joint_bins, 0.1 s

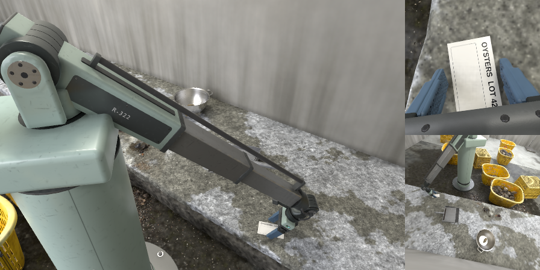R joints 86 48 255 257 14 -78 20, 148 -642 18, 21 49 -84, 92 -39 0, 75. Camera -584 -273 1119, 79 -9 -61, -13 -99 -2

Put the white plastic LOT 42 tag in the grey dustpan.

128 128 128 128 128 128 128 187
